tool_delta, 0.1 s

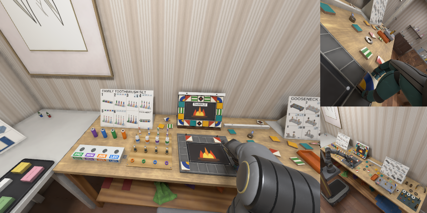R 426 589 288, 2 100 0, 100 -2 -6, 39, tips 12 14 104, 17 65 105, 3 65 105. Base. Camera 616, 0 55 83, 100 0 0

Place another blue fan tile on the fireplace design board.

R500500503500500500486t500514498i500491499m500495499 B500500500
